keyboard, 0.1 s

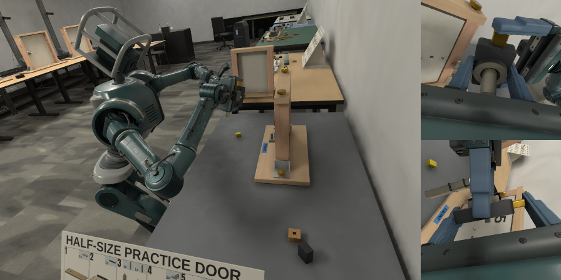R 58 320 929, 43 35 83, 28 -93 24, 98. L 54 328 933, 52 16 -84, -76 -37 -54, 52. Base. Camera 1378, -7 48 88, 99 14 0

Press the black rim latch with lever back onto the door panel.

R> x10 L> x10
